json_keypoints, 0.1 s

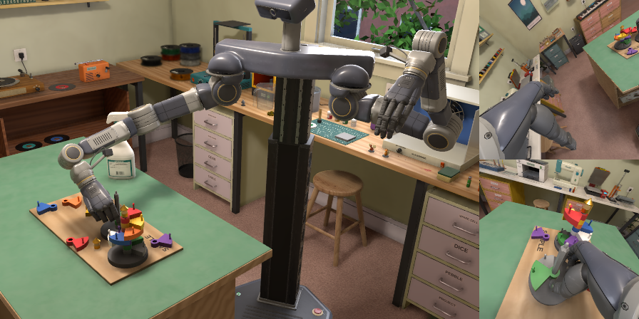R 480 -430 62, -28 26 -92, 69 73 0, 22, tips 15 21 124, 16 73 125, 6 44 72, -10 41 63, -22 40 56. L 372 339 437, 2 -5 -100, -92 38 -4, 96, tips 15 12 123, 21 -106 124, 4 -106 125, -13 -107 122, -28 -104 102. Base. Camera 1634 304 885, -87 -25 -42, -29 96 3
{"right": {"points": [514.2, -461.3, 172.5, 465.9, -444.9, 61.9, 494.8, -414.3, 61.8], "thumb": [15.2, 21.2, 124.2], "index": [15.5, 72.7, 125.3], "middle": [6.0, 43.9, 72.0], "ring": [-9.9, 41.4, 62.5], "little": [-21.9, 40.0, 55.9]}, "left": {"points": [369.9, 345.4, 557.0, 318.7, 360.9, 434.9, 426.0, 317.0, 439.5], "thumb": [15.0, 12.0, 123.1], "index": [21.1, -105.7, 124.2], "middle": [4.0, -106.2, 125.3], "ring": [-12.6, -106.9, 121.5], "little": [-28.2, -104.4, 102.2]}, "base": [0.0, 0.0, 0.000]}

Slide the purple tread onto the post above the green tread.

{"right": {"points": [521.4, -469.0, 197.7, 472.9, -452.8, 87.1, 502.1, -421.9, 87.0], "thumb": [15.3, 21.0, 124.2], "index": [15.5, 72.6, 125.2], "middle": [6.0, 43.9, 74.0], "ring": [-9.9, 41.6, 63.6], "little": [-21.7, 39.3, 56.3]}, "left": {"points": [370.1, 345.3, 557.0, 318.8, 360.9, 435.0, 426.1, 317.0, 439.4]}, "base": [-0.1, 0.1, 0.000]}
